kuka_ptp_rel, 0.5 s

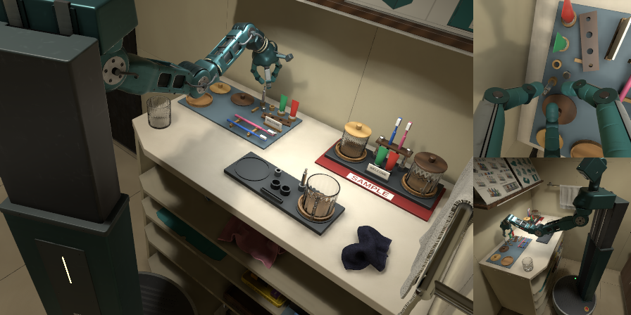R joints 23 56 56 -20 -60 -157, 687 -312 131, 19 -18 -96, -69 68 -27, 28, tips 0 -22 152, 19 11 152, -19 11 152. Torso joints 642. Base. Camera -616 -427 821, 77 12 -63, 22 -97 8

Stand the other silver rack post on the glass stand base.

PTP_REL {A1 -1.43, A2 3.52, A3 -9.93, A4 -1.18, A5 6.36, A6 1.88}
GRIP(27.7)
